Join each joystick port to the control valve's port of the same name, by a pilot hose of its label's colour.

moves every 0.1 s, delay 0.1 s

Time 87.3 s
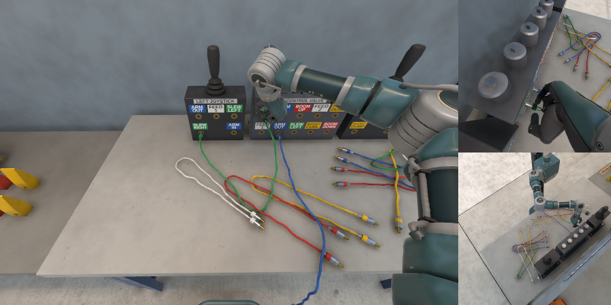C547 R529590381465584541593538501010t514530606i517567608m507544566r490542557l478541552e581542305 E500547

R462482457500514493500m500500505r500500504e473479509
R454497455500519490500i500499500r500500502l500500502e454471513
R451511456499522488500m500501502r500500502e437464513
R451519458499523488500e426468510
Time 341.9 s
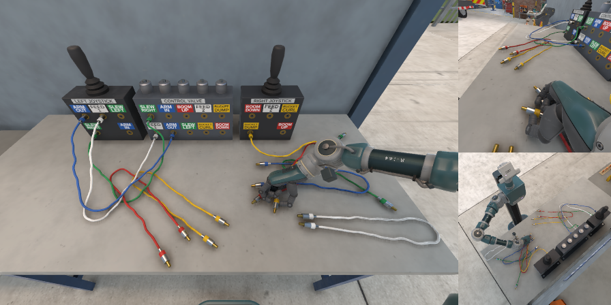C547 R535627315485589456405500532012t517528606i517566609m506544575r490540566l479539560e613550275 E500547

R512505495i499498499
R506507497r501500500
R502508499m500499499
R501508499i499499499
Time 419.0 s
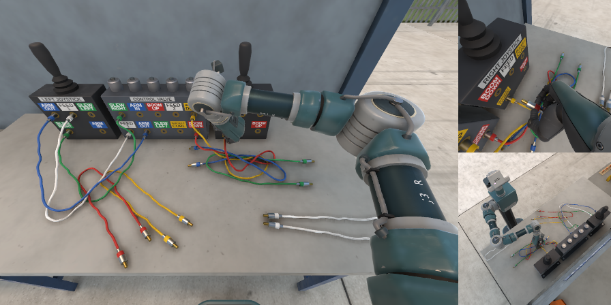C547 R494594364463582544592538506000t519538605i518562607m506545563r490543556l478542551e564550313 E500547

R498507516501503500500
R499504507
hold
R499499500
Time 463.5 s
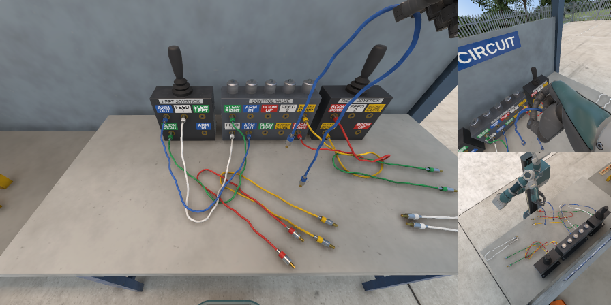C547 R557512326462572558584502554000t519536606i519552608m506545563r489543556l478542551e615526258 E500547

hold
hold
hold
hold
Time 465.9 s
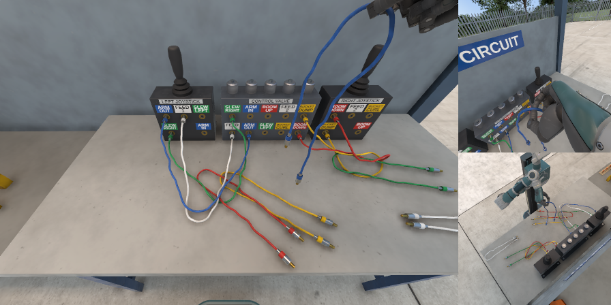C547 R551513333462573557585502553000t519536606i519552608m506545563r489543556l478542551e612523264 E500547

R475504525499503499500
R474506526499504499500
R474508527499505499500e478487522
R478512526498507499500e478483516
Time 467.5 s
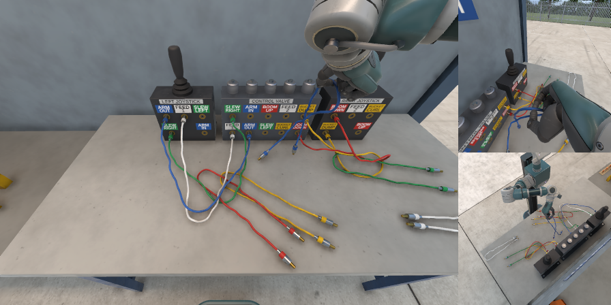C547 R556548344496584555600502504000t519536606i519552608m506545563r489543556l478542551e599506270 E500547

R520528486497504500500
R520528486498503500500
R520528486498503500500
R520527486497503500500
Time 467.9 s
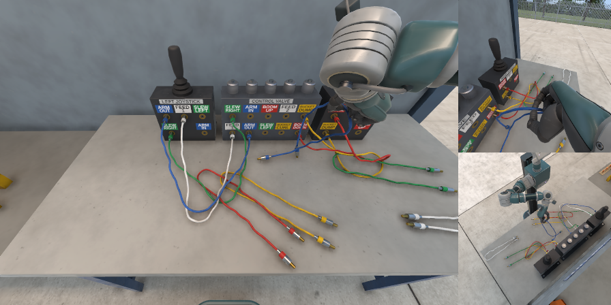C547 R566560338498586552600502499000t519536606i519552608m506545563r489543556l478542551e606514267 E500547

R520528487497502500500
R520528487497502500500
R520527486497502499500
R520527486497503499500
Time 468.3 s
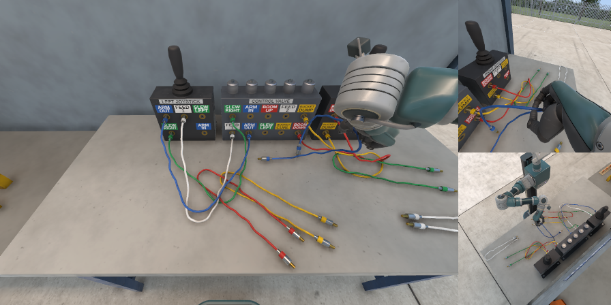C547 R575572333500588548600502496000t519536606i519552608m506545563r489543556l478542551e613523263 E500547

R520528486497503500500
R520528486497503500500
R520528487497502500500
R520528487497502500500e512531481
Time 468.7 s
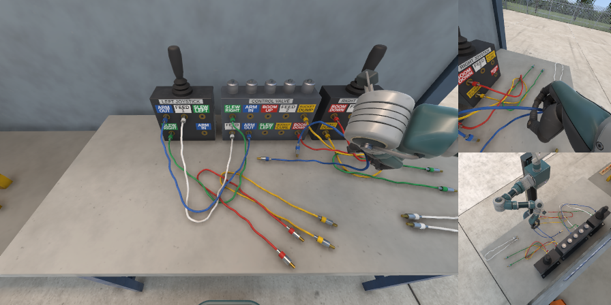C547 R584584328502590544600502492000t519536606i519552608m506545563r489543556l478542551e618532257 E500547

R519528487498502500500e511534480
R519528487497502500500e509532480
R520528488497502500500e507526478
R520529488497502500500e505521479
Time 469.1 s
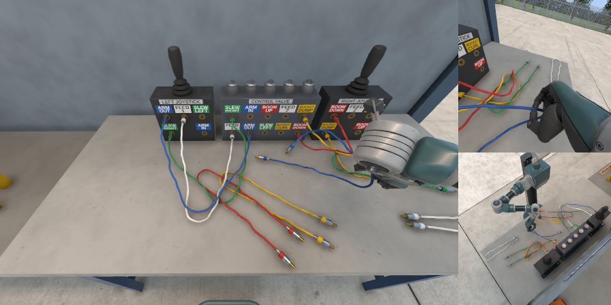C547 R592597322503592540599502489000t519536606i519552608m506545563r489543556l478542551e622545249 E500547

R519529488497502501500e504518479
R519528487497502501500
R519528487496501500500
R520529487496500500500
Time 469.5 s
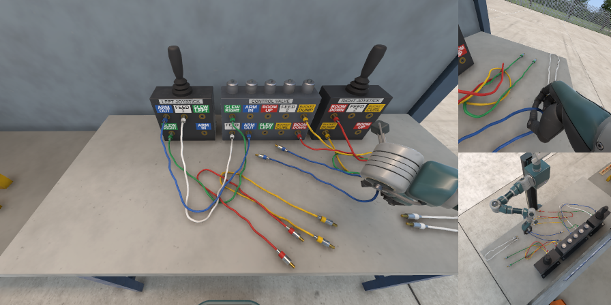C547 R601609317503593535599502487000t519536606i519552608m506545563r489543556l478542551e624552241 E500547

R520528488496500500500
R518526488497500501500
R516523490497500501500
R511517492497500500500
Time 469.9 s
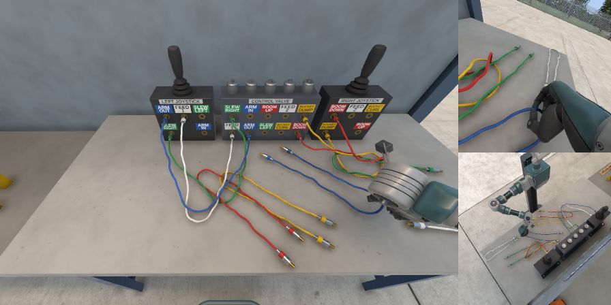C547 R609621313502595530599502487000t519536606i519552608m506545563r489543556l478542551e624557233 E500547

R507510495e501499496
R503505496499500500500e500499498
Re500499498
hold
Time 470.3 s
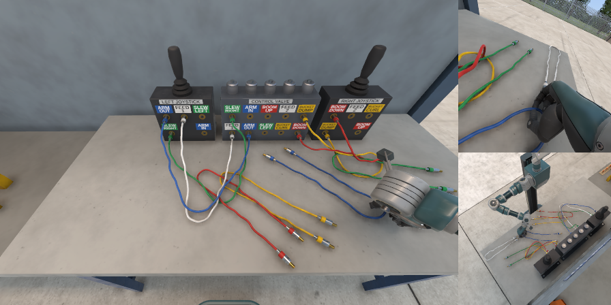C547 R613625311502596527599502487000t519536606i519552608m506545563r489543556l478542551e624557231 E500547

hold
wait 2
R500499500
hold
hold
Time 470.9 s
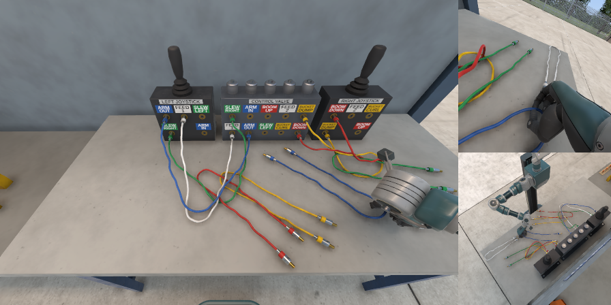C547 R613625311502596527599502487000t519536606i519552608m506545563r489543556l478542551e624557231 E500547

hold
Rt500511495i502489494m500500501
R499499499t498497506i498505505m500499505r500498504l500500502
Rt496481512i496525511m500499509r501496505l501497505
Rt496475511i496534510m500499506r500498505l501498504
Rt496474507i497530506l500499503
Ri500514501m500500504r500500502l500500502
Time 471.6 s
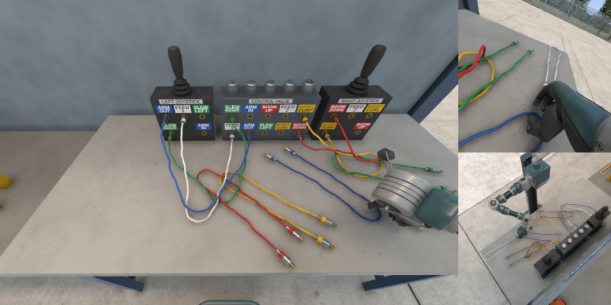C547 R613625311502596527599502487021t515522617i516573618m506544570r490540561l479540555e624557231 E500547

R499499499t499494501r500500502
Rr500500502l500500502
Rr500500502
R499499499r500500502l500500502
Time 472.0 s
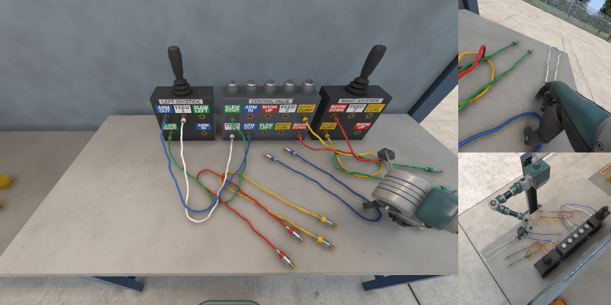C547 R613625311502596527599502487043t513507619i515587619m506544574r490540563l478540557e624557231 E500547

R499497499500500499500t502500499r500500502l501500501
R499494499l501500501
R498490500497500494500
R497487501493501487500t500499500l500499501
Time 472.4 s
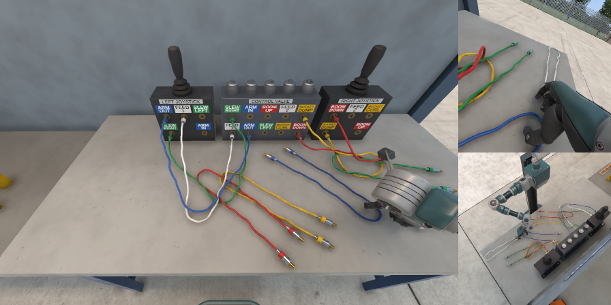C547 R613624311503596527599501487042t514508619i516587619m506544574r490540565l478540559e624557231 E500547

R503485501493500485500
R517485498495500490500
R528482495
R530476494
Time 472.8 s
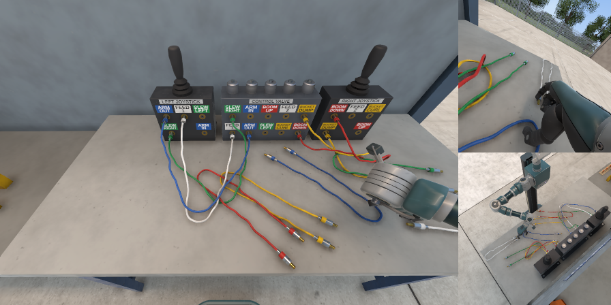C547 R616618310519596519598484487043t515507619i516587619m506544574r490540566l478539560e624555236 E500547

R525474495500500499500
R519475497
R513480498
R508486499
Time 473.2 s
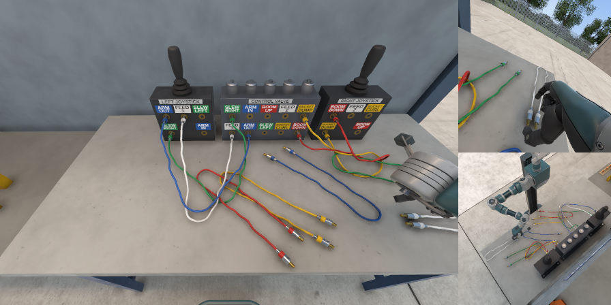C547 R627609309520596518598483487043t515507619i516587619m506544574r490540566l478539560e624557227 E500547

R504491499
hold
hold
hold
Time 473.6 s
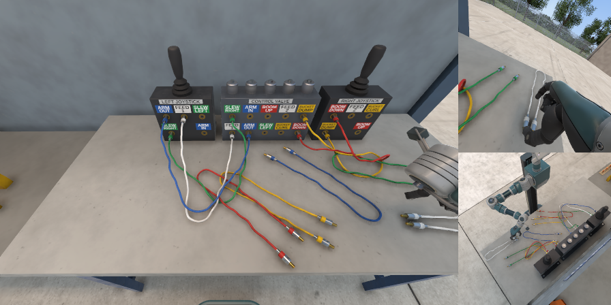C547 R630605309520596518598482487043t515507619i516587619m506544574r490540566l478539560e624558225 E500547

R495499502501500501500t500505494i499494492
R490498505502500502500t501511488i500488488
R483497511504500503500t501512489i501488490
R476496515506502504500t502510493i502490495
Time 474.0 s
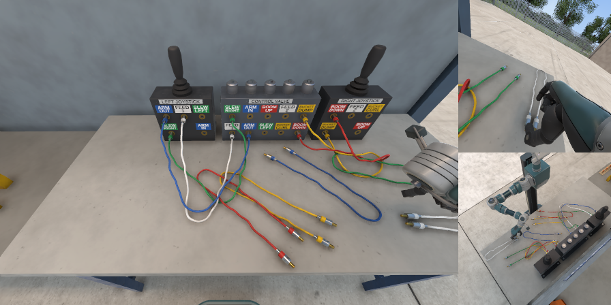C547 R628604310518596520598485486031t515515611i516577610m506544574r490540566l478539560e624558227 E500547

R468495520508504505500t501508498
R461495523509506506500t502508499i501495500
R455496525509509506500t501506500i501495500
R451497525509512505500t500502498i501493497m500500499r500500499l501500499
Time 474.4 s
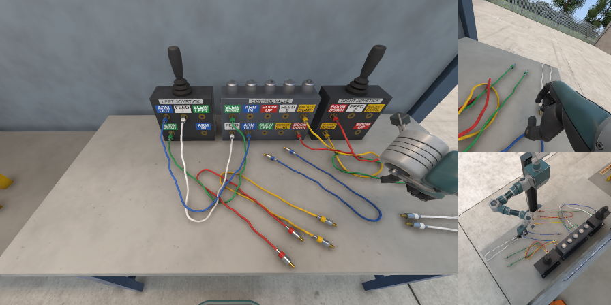C547 R613603320512594530598494479016t517525607i517569608m506544574r490540566l478539560e624554238 E500547

R447498522508514504500t499497500i500498500m500500501r500500501l501500500e485480560
R445498519506515502500t500501500r500500501
R444498515504516500500t501505499i501494499m500500499r500500499l500500499e473480564
R443501512503517499500t502516494i503484492m500500497r500500497l500500498e463476565
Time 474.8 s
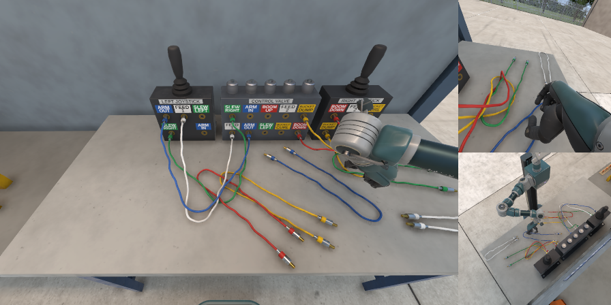C547 R592602329516591537591501459014t517526606i517566608m506543574r490540566l479539560e618546262 E500547

R443501509503521499500t500501500i500499500m499500500r500501500l500501500e455471562
R443500506503524499500t500496502i499507503m500500502r500500501l500500501e447470557
R443501502502527499500m500500502e442474551
R443502499501530498500e444487544
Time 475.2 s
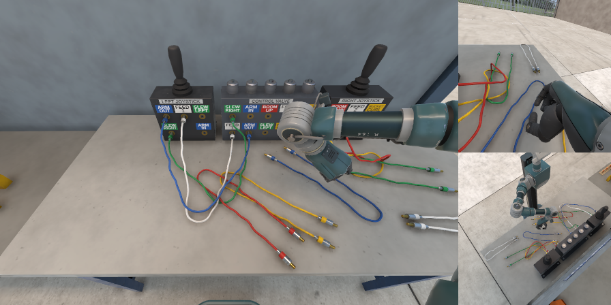C547 R569602332529590534574502433008t518530606i518563607m506543574r490540566l479539559e600535289 E500547

R443504495501532499500e451502536
R445505491501534499500
R449505485501535499500
R452506480501536500500
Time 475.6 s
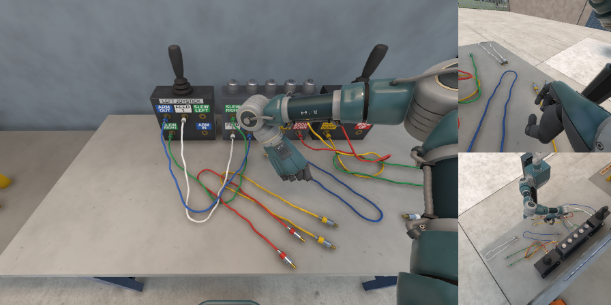C547 R546604329544588518535501407012t518528607i518566608m506543574r490540566l478539560e579533304 E500547

R459508471501537501500
R467509464500537501500
R477511457500537501500
R485513453500537501500e527505488
